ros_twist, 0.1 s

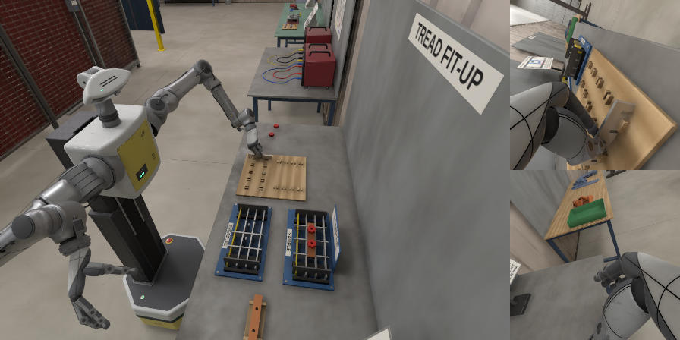R 340 -531 315, 78 3 -62, -19 -94 -29, 104, tips 9 -10 133, 25 112 135, 7 113 135, -11 113 131. L 537 421 29, 54 -8 -83, 2 100 -9, 0, tips 17 -42 134, 18 -57 135, 7 -47 76, -11 -44 68. Base. Camera 730 -753 959, -14 74 -66, 99 17 -3

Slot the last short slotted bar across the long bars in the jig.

right_twist: {linear: {x: 0.000, y: 0.000, z: 0.000}, angular: {x: 0.00, y: 0.00, z: 0.00}}
right_gripper: {position: 0.104}
right_thumb: {thumb_x: 0.000, thumb_y: 0.000, thumb_z: 0.000}
right_index: {index_x: 0.000, index_y: 0.000, index_z: 0.000}
right_middle: {middle_x: 0.000, middle_y: 0.000, middle_z: 0.000}
right_ring: {ring_x: 0.000, ring_y: 0.000, ring_z: 0.000}
left_twist: {linear: {x: -0.001, y: -0.013, z: 0.126}, angular: {x: 0.00, y: 0.00, z: 0.00}}
left_gripper: {position: 0.000}
left_thumb: {thumb_x: 0.000, thumb_y: 0.000, thumb_z: 0.000}
left_index: {index_x: 0.000, index_y: 0.000, index_z: 0.000}
left_middle: {middle_x: 0.000, middle_y: 0.000, middle_z: -0.018}
left_ring: {ring_x: 0.000, ring_y: 0.000, ring_z: 0.000}
cmd_vel: {linear: {x: 0.000, y: 0.000}, angular: {z: 0.00}}
